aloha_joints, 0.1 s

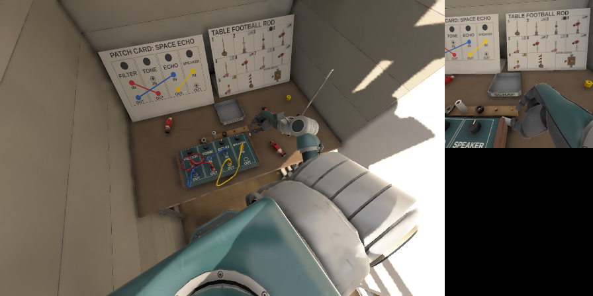R joints -22 18 37 112 61 -61 10, 391 -356 799, 28 56 -78, 89 -45 0, 9, tips 15 30 124, 15 64 125, 7 44 74, -10 41 66, -21 39 60. Torso joints 697. Head -30 63. Camera 105 -36 1398, 39 -22 -89, -50 -87 0
[-0.389, 0.318, 0.641, 1.948, 1.065, -1.068, 0.169, 0.10, 0.015, 0.030, 0.124, 0.015, 0.064, 0.125, 0.007, 0.044, 0.074, -0.010, 0.041, 0.066, -0.021, 0.039, 0.060, 0.697, -0.522, 1.098]

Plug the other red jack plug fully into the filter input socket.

[-0.400, 0.292, 0.649, 1.904, 1.138, -1.038, 0.102, 0.10, 0.015, 0.029, 0.124, 0.016, 0.064, 0.126, 0.007, 0.044, 0.074, -0.010, 0.040, 0.065, -0.021, 0.040, 0.059, 0.697, -0.521, 1.098]
